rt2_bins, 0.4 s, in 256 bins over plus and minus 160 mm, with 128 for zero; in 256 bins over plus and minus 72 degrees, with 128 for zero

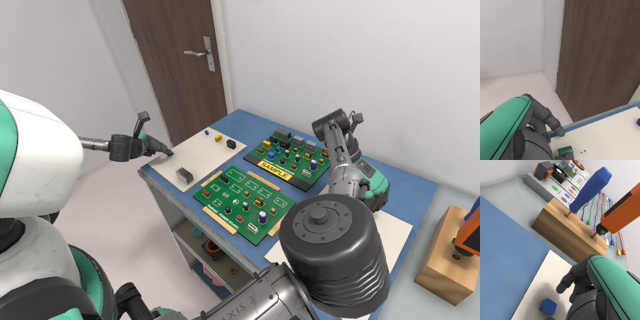R 671 -269 60, 0 0 -100, 0 -100 0, 21, tips 15 21 124, 15 71 125, 7 44 74, -10 40 66, -21 39 59. L 491 347 58, 65 -8 -75, -11 -99 1, 12, tips 15 -28 124, 16 -66 126, 6 -43 74, -10 -40 64, -21 -39 58. Base. Camera 219 -349 551, 51 57 -64, 69 -72 -10

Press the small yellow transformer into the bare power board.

0 128 128 128 128 128 128 198 128 128 128 128 128 128 128 128 128 128 128 128 128 128 128 128 129 125 128 128 128 223 128 128 128 128 128 128 128 128 128 128 128 129 128 128 129 128 128 128
